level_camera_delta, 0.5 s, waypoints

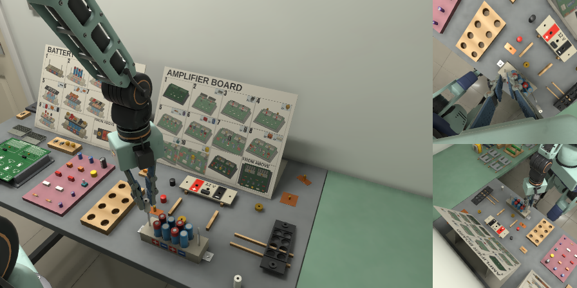R -154 548 528, 0 100 0, 84 0 54, 15. Base. Camera 675, 1 59 80, 100 -2 0

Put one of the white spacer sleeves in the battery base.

R499515500500500500493
